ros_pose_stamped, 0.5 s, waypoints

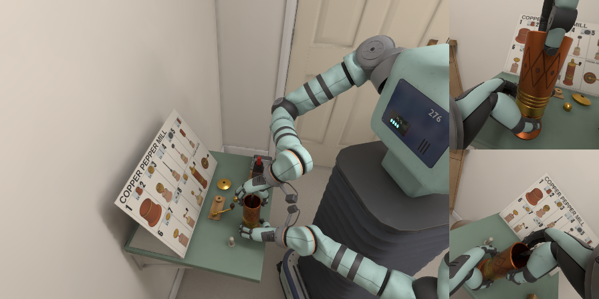R 445 -42 1005, 0 0 -100, 94 -34 0, 51, tips 13 7 105, 21 71 105, 5 72 106. L 446 -38 889, 14 -81 -58, -99 -17 0, 47, tips 13 -10 104, 20 -69 105, 4 -69 105. Base. Camera 595 397 1686, -12 -70 -70, -98 20 -3
right_pose: {position: {x: 0.4447, y: -0.0419, z: 1.0047}, orientation: {x: -0.819, y: -0.574, z: -0.001, w: 0.000}}
right_gripper: {position: 0.0514}
right_thumb: {thumb_x: 0.0133, thumb_y: 0.0074, thumb_z: 0.1046}
right_index: {index_x: 0.0211, index_y: 0.0713, index_z: 0.1052}
right_middle: {middle_x: 0.0054, middle_y: 0.0717, middle_z: 0.1055}
left_pose: {position: {x: 0.4456, y: -0.0376, z: 0.8886}, orientation: {x: 0.678, y: -0.573, z: 0.353, w: 0.296}}
left_gripper: {position: 0.0466}
left_thumb: {thumb_x: 0.0125, thumb_y: -0.0099, thumb_z: 0.1044}
left_index: {index_x: 0.0197, index_y: -0.0691, index_z: 0.1054}
left_middle: {middle_x: 0.0044, middle_y: -0.0692, middle_z: 0.1054}
base: {forward: 0.0000, left: 0.0000, turn_left: 0.000}

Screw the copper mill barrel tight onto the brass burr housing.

right_pose: {position: {x: 0.4435, y: -0.0429, z: 1.0045}, orientation: {x: -0.492, y: -0.871, z: 0.000, w: 0.005}}
right_gripper: {position: 0.0631}
right_thumb: {thumb_x: 0.0133, thumb_y: 0.0014, thumb_z: 0.1046}
right_index: {index_x: 0.0202, index_y: 0.0770, index_z: 0.1053}
right_middle: {middle_x: 0.0054, middle_y: 0.0767, middle_z: 0.1055}
left_pose: {position: {x: 0.4456, y: -0.0383, z: 0.8888}, orientation: {x: 0.679, y: -0.572, z: 0.352, w: 0.296}}
left_gripper: {position: 0.0318}
left_thumb: {thumb_x: 0.0171, thumb_y: -0.0470, thumb_z: 0.0934}
left_index: {index_x: 0.0184, index_y: -0.0498, index_z: 0.1016}
left_middle: {middle_x: 0.0041, middle_y: -0.0503, middle_z: 0.1004}
base: {forward: -0.0001, left: 0.0000, turn_left: 0.000}
